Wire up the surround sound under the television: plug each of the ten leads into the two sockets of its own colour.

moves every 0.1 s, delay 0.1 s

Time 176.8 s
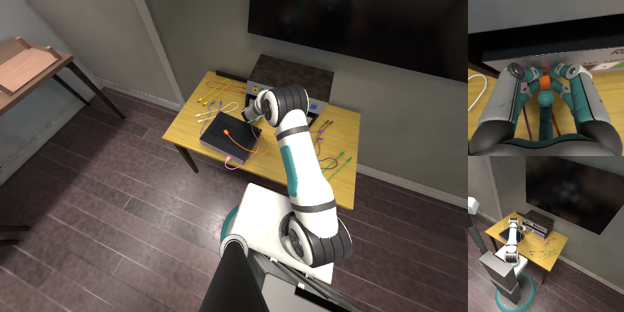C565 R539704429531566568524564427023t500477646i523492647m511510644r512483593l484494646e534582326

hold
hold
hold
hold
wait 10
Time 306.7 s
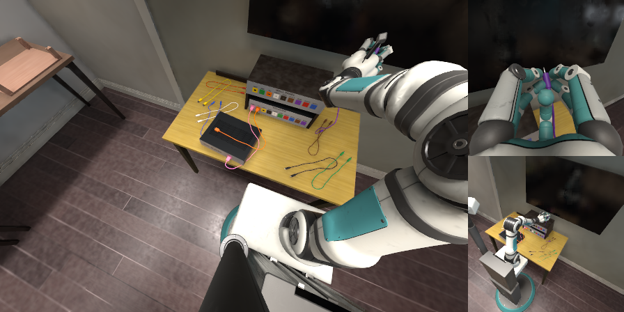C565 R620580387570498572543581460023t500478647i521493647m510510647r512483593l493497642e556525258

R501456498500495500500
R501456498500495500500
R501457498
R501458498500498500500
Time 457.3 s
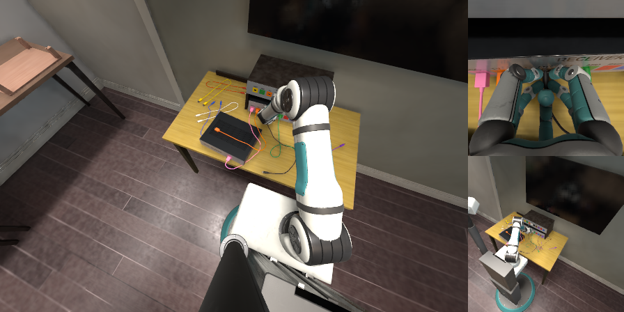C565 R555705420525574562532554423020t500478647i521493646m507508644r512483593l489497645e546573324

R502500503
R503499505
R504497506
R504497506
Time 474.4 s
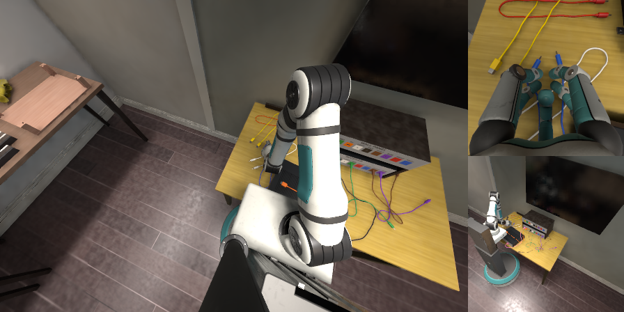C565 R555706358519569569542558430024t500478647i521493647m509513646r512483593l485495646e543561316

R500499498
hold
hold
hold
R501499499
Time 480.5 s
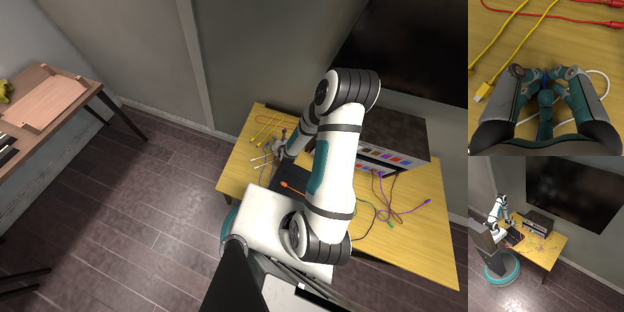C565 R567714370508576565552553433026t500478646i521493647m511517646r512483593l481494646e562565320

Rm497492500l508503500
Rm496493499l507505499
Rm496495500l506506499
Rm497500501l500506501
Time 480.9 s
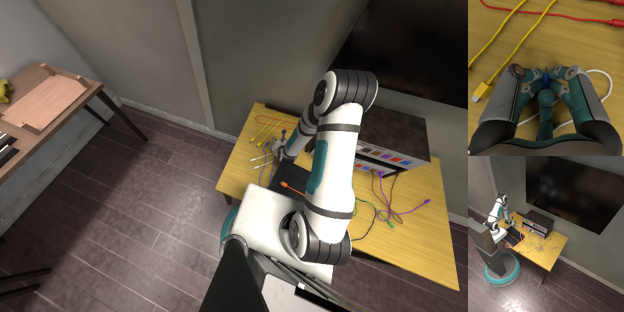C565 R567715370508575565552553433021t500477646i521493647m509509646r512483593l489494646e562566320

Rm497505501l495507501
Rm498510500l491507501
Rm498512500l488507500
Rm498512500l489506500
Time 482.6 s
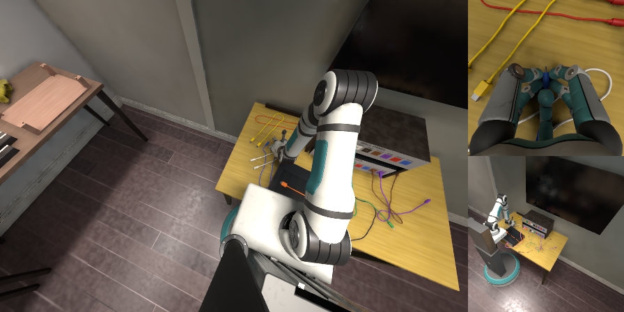C565 R567715369508575565552553433022t500476646i522493647m508509646r512483593l490495646e562566320

Rm490493491l508507492
Rm490495493l507508494
Rm490496494
Rl507508495
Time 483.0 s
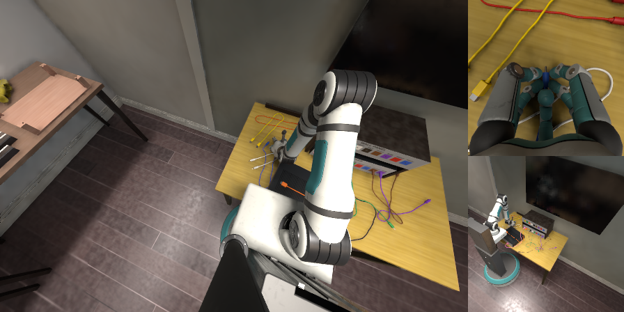C565 R567715369508575565552553433022t500476646i523492647m508508644r512483593l490495644e562566320

Rm491496495
Rl506508495
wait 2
R500497498
R500494498
R500491499
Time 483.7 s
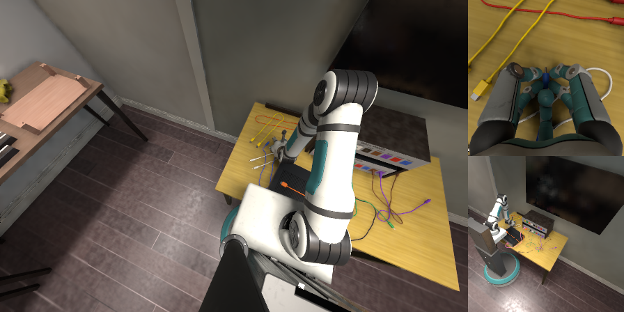C565 R567714369508575565552553433022t500476646i523492647m507510644r512483593l488497644e562565320

R501490499
R501493499
hold
hold
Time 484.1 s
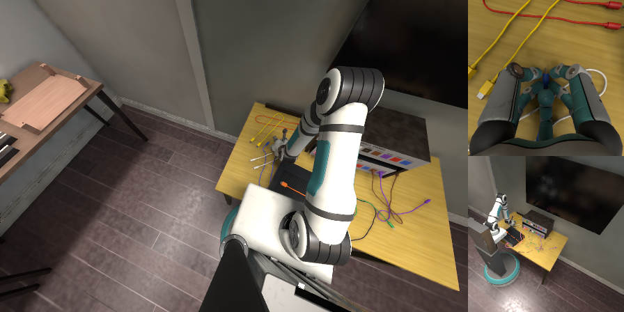C565 R567712369508576565552553433022t500476646i523492647m506510644r512483593l488497644e561563318

R500483500
R500466501501500500500
R499455501504501500500
R498451502506501500500
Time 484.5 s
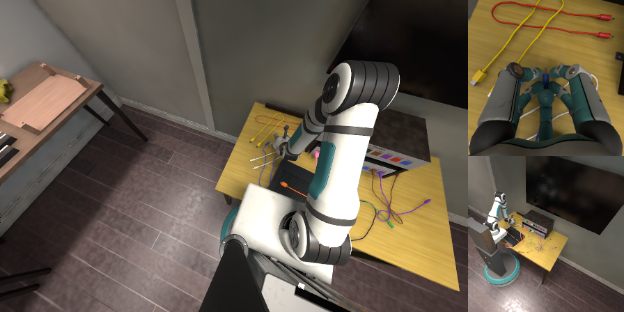C565 R567700370508574567552554434022t500476646i523492647m506510644r512483593l488497644e560553310

R498450504508501499500
R498451506511501499500
R497451507512502499500
R497451508512502498500
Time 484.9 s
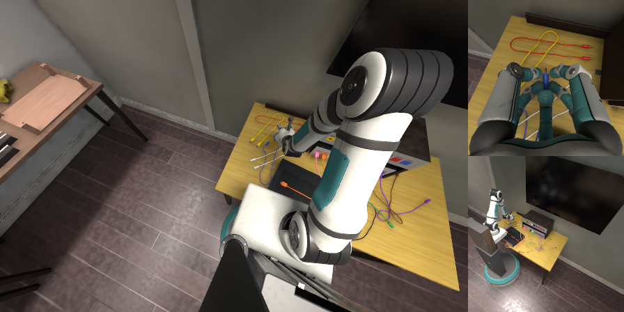C565 R566678373511563577551563441022t500476646i523492647m506510644r512483593l488497644e557540296

R496452508512502498500
R496452509511503498500
R497453510508503499500
R497453510505502499500
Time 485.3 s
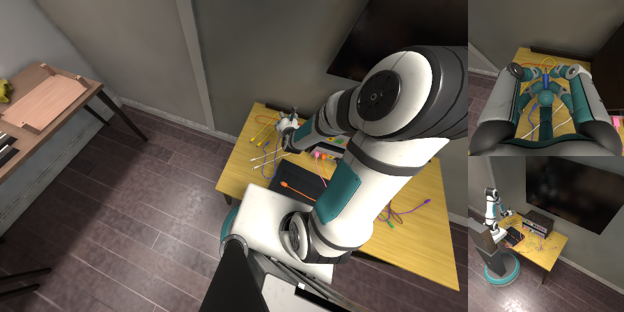C565 R564657377515551585551570449022t500476646i523492647m506510644r512483593l488497644e554532282

R497454510503502499500
R496454510501503500500
R496455510500503500500
R496455509501503500500
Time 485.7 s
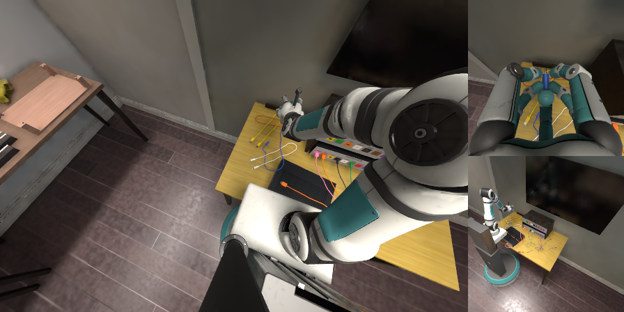C565 R562637382519549585549570449022t500476646i523492647m506510644r512483593l488497644e553527266

R497455508501503500500
R498455508500503500500
R498456507500503500500
R498456506500502500500
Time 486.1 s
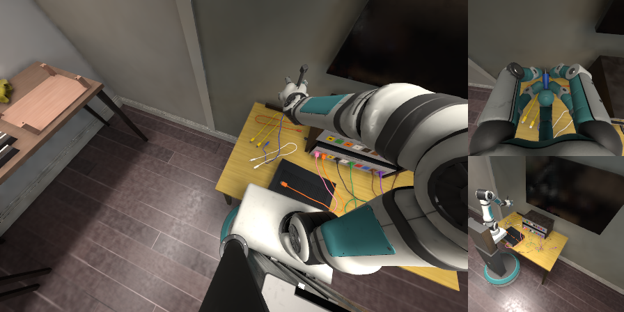C565 R561618386523548585547571447022t500476646i523492647m506510644r512483593l488497644e553525253

R499455505500502500500
R499454503500503500500
R500455501500503500500
R500455500500503500500
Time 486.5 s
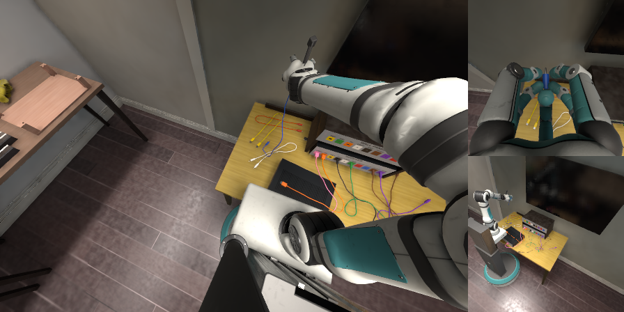C565 R560598388526548584545571446022t500476646i523492647m506510644r512483593l488497644e554524244

R501455500
R501455499500502500500
R501455499500502500500
R500455499500502500500
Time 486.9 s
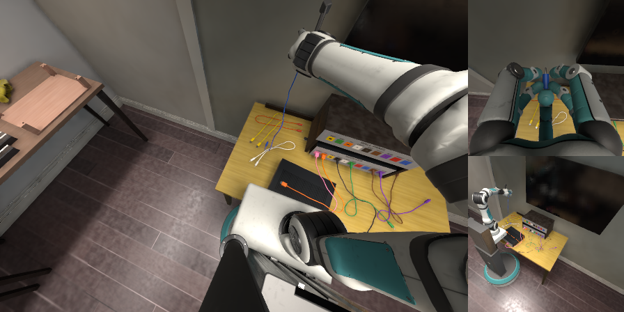C565 R560578388528548583543571444022t500476646i523492647m506510644r512483593l488497644e555525238

R500455499
R501455499500501500500
R502455499500501500500
R501456499500501500500
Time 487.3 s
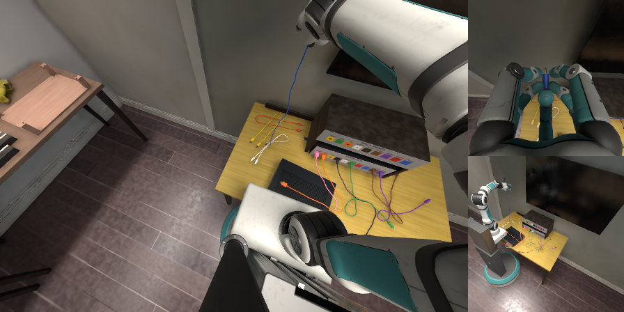C565 R560559388530548582542571443022t500476646i523492647m506510644r512483593l488497644e555525236

R501462499
R501471499
R501484499
hold
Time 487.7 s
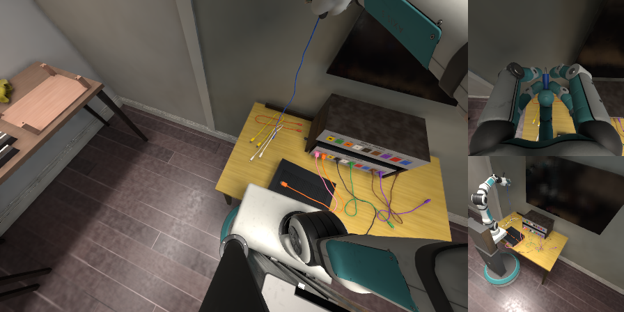C565 R560546388530548582542571443022t500476646i523492647m506510644r512483593l488497644e555525236

R502499499
hold
hold
hold
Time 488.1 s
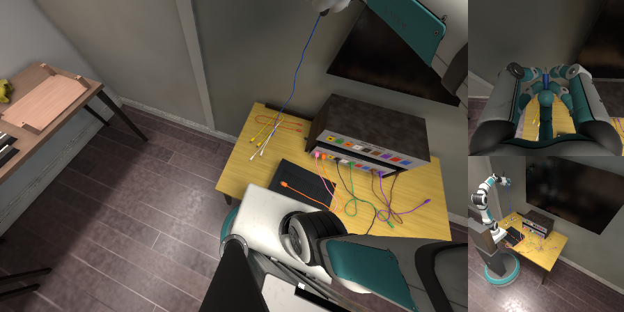C565 R560546388530548582542571443022t500476646i523492647m506510644r512483593l488497644e555525236

hold
hold
Rm492487490l515504490
hold
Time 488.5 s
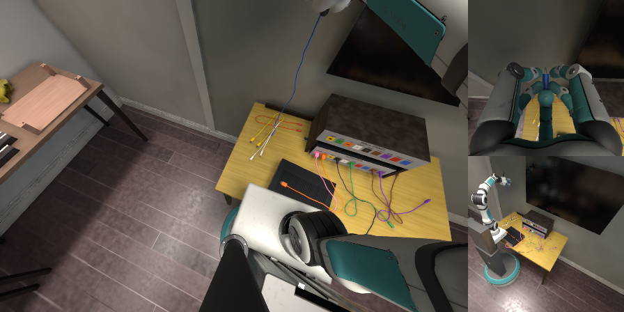C565 R560546388530548582542571443022t500476646i523492647m507510644r512483593l488497644e555525236

Rm491487490
Rm490490491l512507491
Rl511508492
Rm489492492
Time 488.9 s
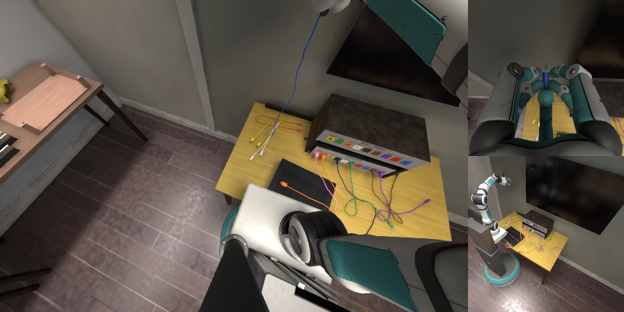C565 R560546388530548582542571443022t500476646i523492647m508507643r512483593l491494643e555525236

hold
hold
hold
hold
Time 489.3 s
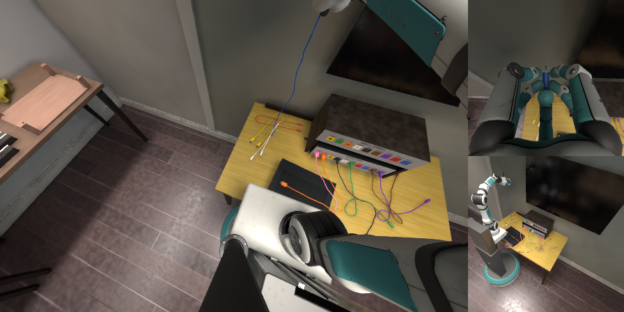C565 R560546388530548582542571443022t500476646i523492647m508507643r512483593l490494643e555525236

hold
R502500499
hold
hold
hold
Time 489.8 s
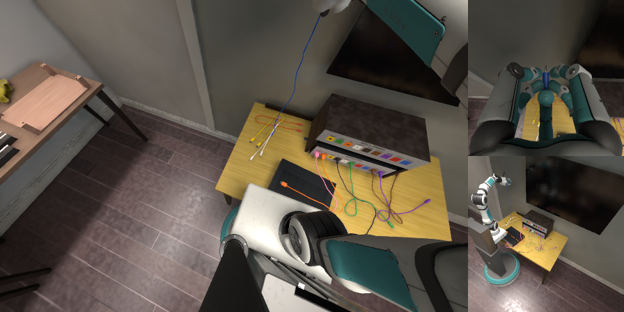C565 R560547388530548582542571443022t500476646i523492647m508507643r512483593l490494643e555525236

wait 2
R503486496499501501500
R506474493498502501500
R511469486497504502500
R515471479495506504500
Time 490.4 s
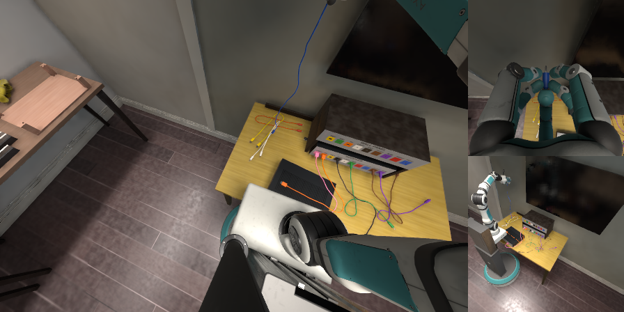C565 R563538385532551580539570440022t500476646i523492647m508508643r512483593l490494643e555525236

R516475476493507504500
R516479475493507504500
R516483476493506504500
R516484477494505504500
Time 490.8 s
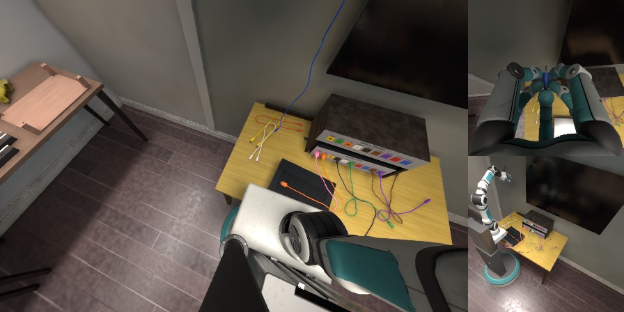C565 R569529375536561571528565430022t500476646i523492647m508508643r512483593l490494643e554525235

R516484477494505503500
R517485477494505503500
R518486477495505503500
R518487479496505503500
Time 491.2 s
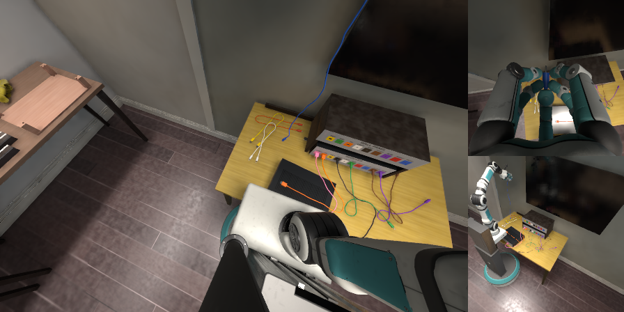C565 R576523365537568563520560423022t500476646i523492647m508508643r512483593l490494643e554525234

R516489482497504502500
R514492486498503501500
R509496491
hold
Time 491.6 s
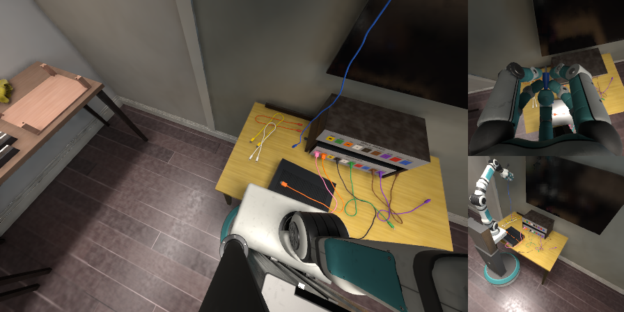C565 R581520359539571559515558420022t500476646i523492647m508508643r512483593l490494643e553525234

R501499499
hold
hold
hold
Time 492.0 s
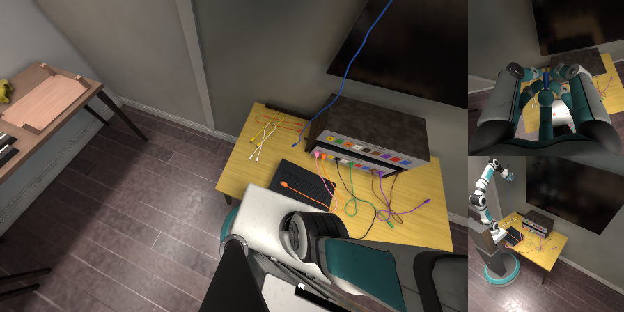C565 R581520359539571559515558420022t500476646i523492647m508508643r512483593l490494643e553525234

hold
hold
hold
hold
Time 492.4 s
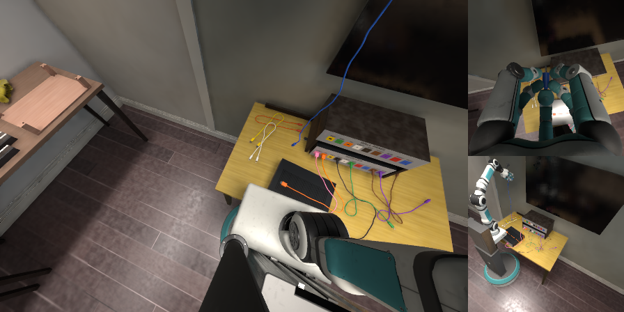C565 R581520359539571559515558420022t500476646i523492647m508508643r512483593l490494643e553525234

hold
hold
hold
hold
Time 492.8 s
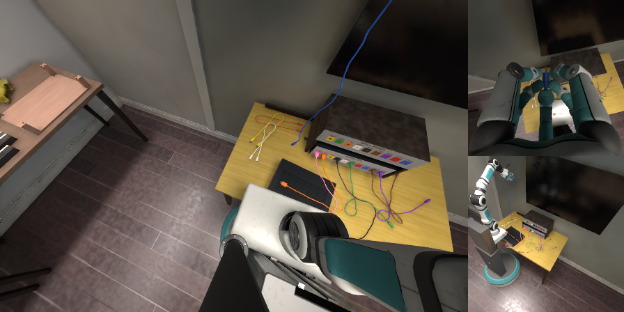C565 R581520359539571559515558420022t500476646i523492647m508508643r512483593l490494643e553525234

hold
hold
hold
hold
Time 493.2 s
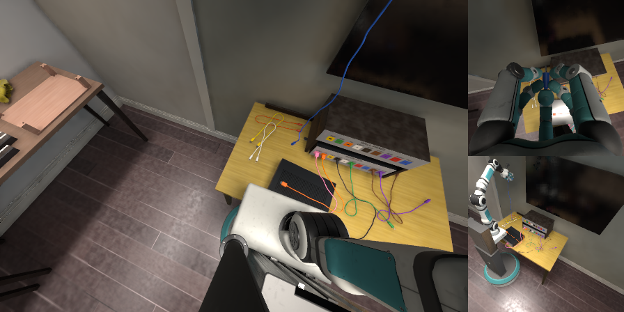C565 R581520359539571559515558420022t500476646i523492647m508508643r512483593l490494643e553525234

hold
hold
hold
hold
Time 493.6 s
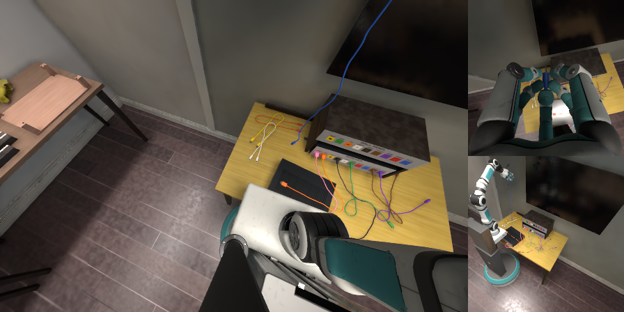C565 R581520359539571559515558420022t500476646i523492647m508508643r512483593l490494643e553525234

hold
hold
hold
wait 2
R514494490499503501500
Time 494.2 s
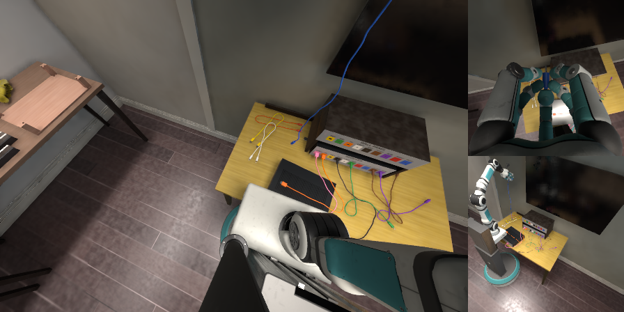C565 R581520359539571559515558420022t500476646i523492647m508508643r512483593l490494643e553525234

R527490482498505501500
R537490478498507500500
R543492479499510497500
R546495483499511495500
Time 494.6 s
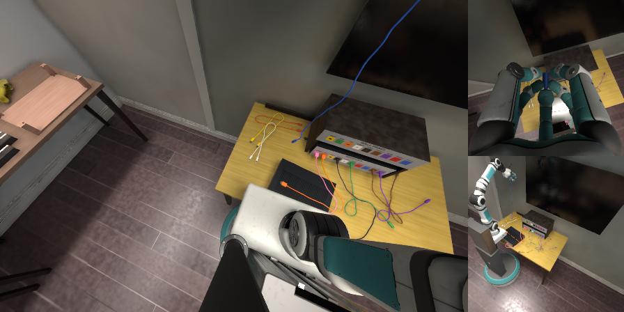C565 R596516351545572553507556418022t500476646i523492647m508508643r512483593l490494643e551525234

R547498486498511493500
R548501486497512492500
R547503484496513491500
R546503480496513491500
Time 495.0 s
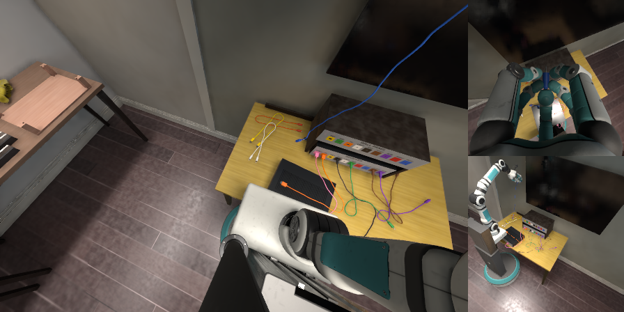C565 R617516344561568541498553415022t500476646i523492647m508508643r512483593l490494643e550525236

R544503477496512491500
R541503473496512492500
R539504470496512492500
R538503469495511492500
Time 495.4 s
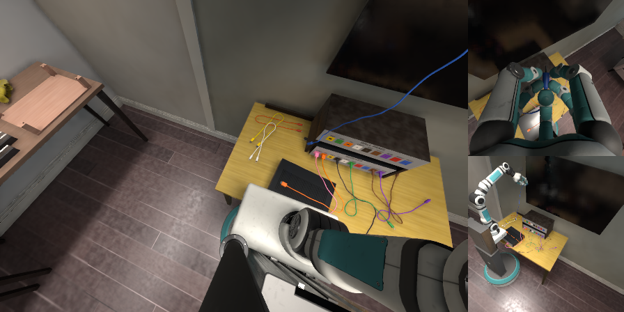C565 R635517333575562525489549413022t500476646i523492647m508508643r512483593l490494643e549525236

R538504468495511493500
R537504467496511494500
R537504467496510494500
R537504467497509493500
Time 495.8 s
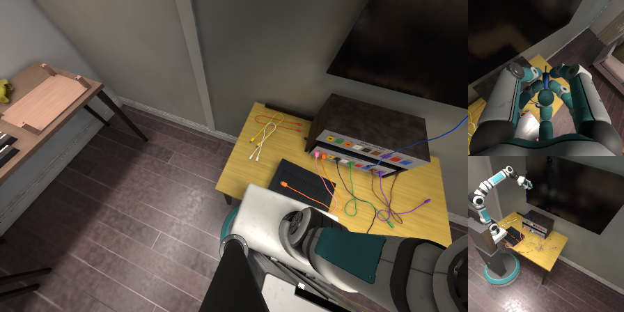C565 R651519318583555509480544413022t500476646i523492647m508508643r512483593l490494643e547525236

R537505468497508493500
R537505468497506493500
R538505469498505493500
R538506471498505493500
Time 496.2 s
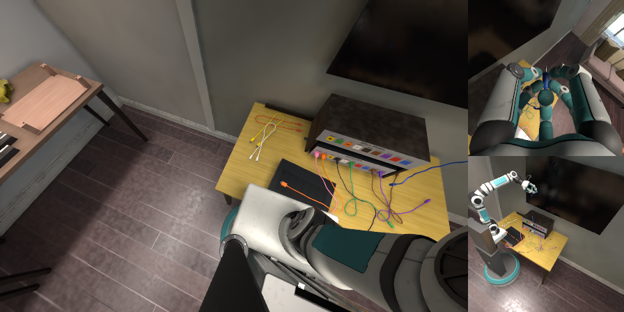C565 R668521304588547498475543413022t500476646i523492647m508508643r512483593l490494643e545525237

R539507472498504493500
R540508473498502494500
R540509474499501494500
R540509476499501494500
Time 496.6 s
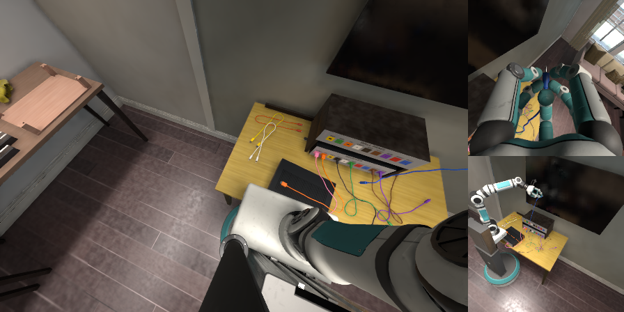C565 R685524292592539494476544413022t500476646i523492647m508508643r512483593l490494643e546525241

R541508478499500494500
R542509479499500494500
R542509479499500494500
R541508480499500494500
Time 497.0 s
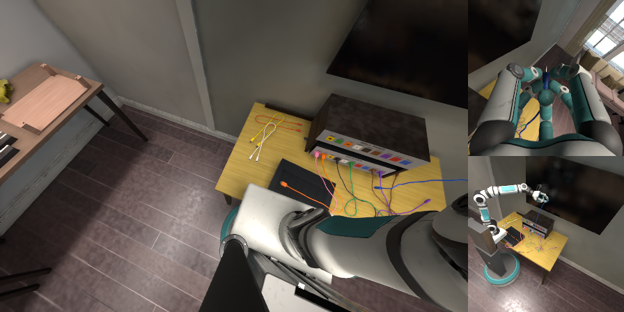C565 R703528283595531493479544413022t500476646i523492647m508508643r512483593l490494643e553524246

R541507480499499495500
R541507480499499495500
R540508479500499495500
R540509480500498495500
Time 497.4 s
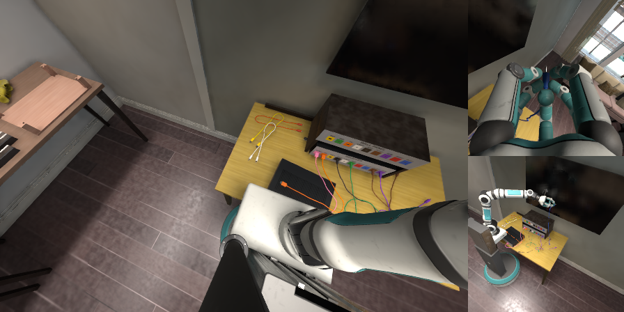C565 R722531274597524494484545412022t500476646i523492647m508508643r512483593l490494643e564525249

R539510480500498496500
R538512481500498496500
R536513481500497496500
R532516483499497498500
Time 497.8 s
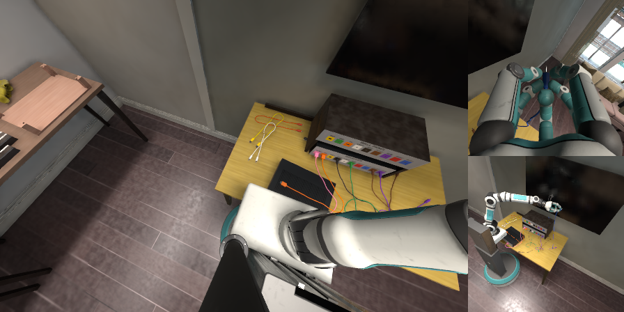C565 R739537266598518498489545412022t500476646i523492647m508508643r512483593l490494643e577528250

R527517485499497499500
R520516489500496499500
R515515491500497499500
R511513494499498499500
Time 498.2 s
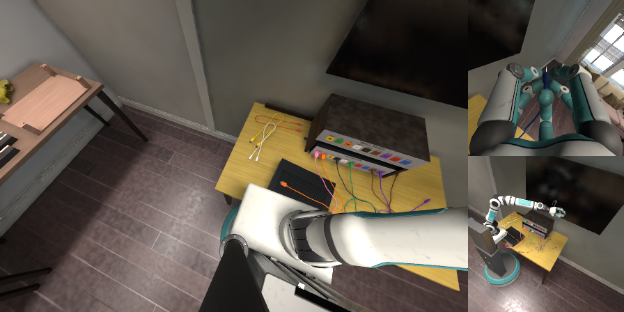C565 R749545261598517502494545411022t500476646i523492647m508508643r512483593l490494643e586531250

R508513495499498500500
R505510496500498500500
R503509497500498500500
R502508498
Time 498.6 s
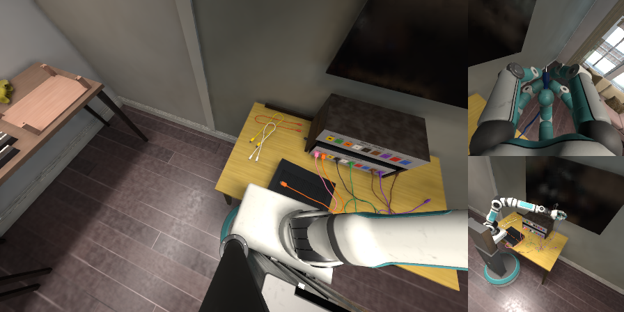C565 R752550260598517505497544410022t500476646i523492647m508508643r512483593l490494643e589532249

R501506499500499500500
R500505499500499500500
R499504499
R499501499
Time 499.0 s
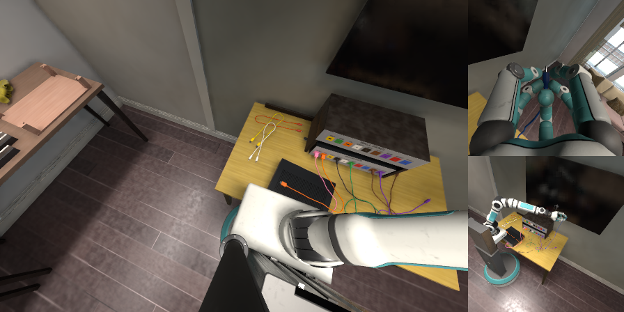C565 R753553259598518506498544410022t500476646i523492647m508508643r512483593l490494643e590533249

hold
hold
hold
hold
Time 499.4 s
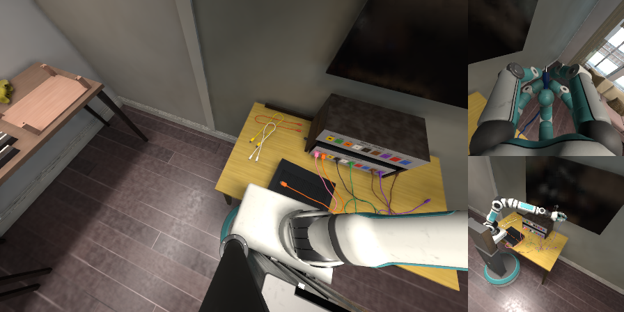C565 R753553259598518506498544410022t500476646i523492647m508508643r512483593l490494643e590533249

hold
R497499501
R496499501
hold
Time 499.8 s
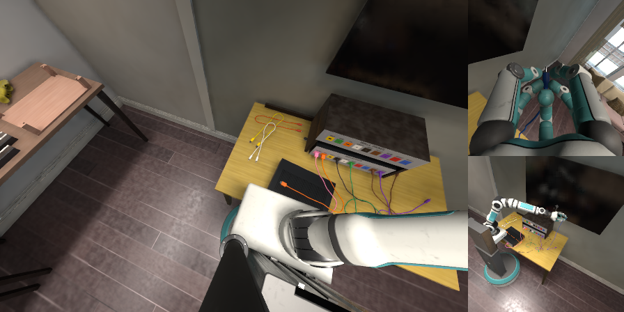C565 R752553260598518507498544410022t500476646i523492647m508508643r512483593l490494643e590533249

R498498500500500500500
hold
hold
hold
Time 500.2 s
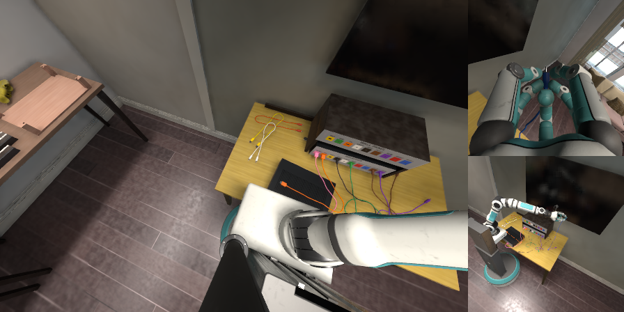C565 R752553260598518506498544410022t500476646i523492647m508508643r512483593l490494643e590533249

hold
hold
R499501499
R499503499499499500500
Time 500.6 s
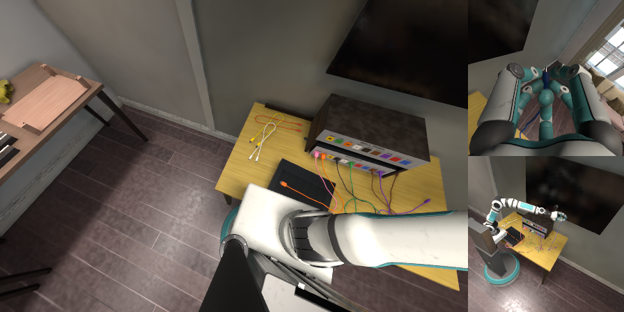C565 R752553260598518507498544410022t500476646i523492647m508508643r512483593l490494643e590533249

R499503499
R500503499
R500504500
R499504500500499500500
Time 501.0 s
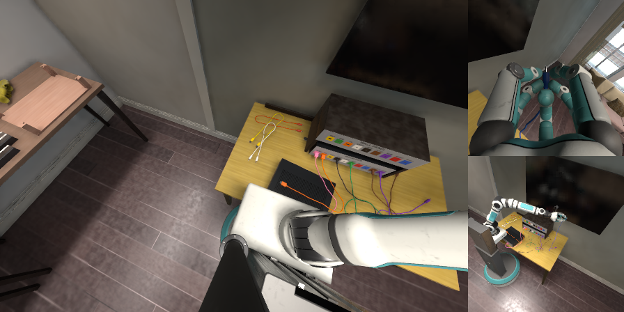C565 R753555259598519507499543410022t500476646i523492647m508508643r512483593l490494643e590533248

R499503500
R499503499
R499504500
R498504500500499500500
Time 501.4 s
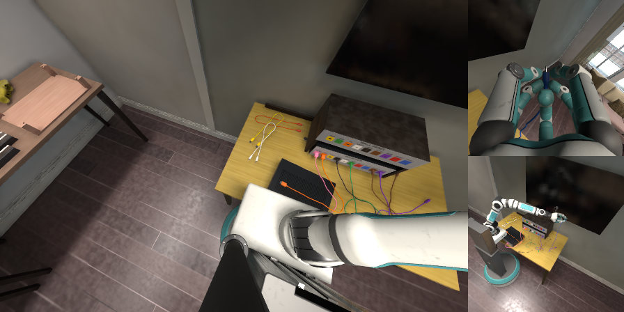C565 R753557259598519508499543410022t500476646i523492647m508508643r512483593l490494643e591533248

R498504500
R498503499
R499503499500500501500
R499503500
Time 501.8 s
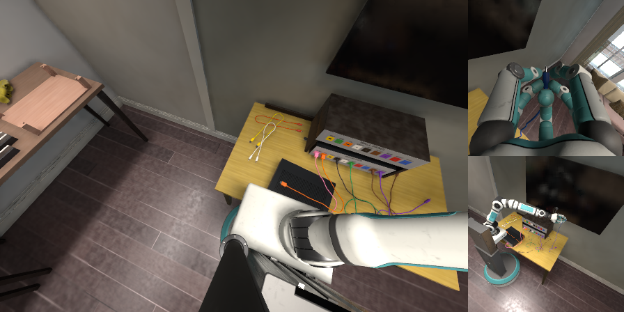C565 R753559259598520509500543410022t500476646i523492647m508508643r512483593l490494643e591533248

R498503500500499500500
R498503500500499500500
R498503500
R498504500500499501500
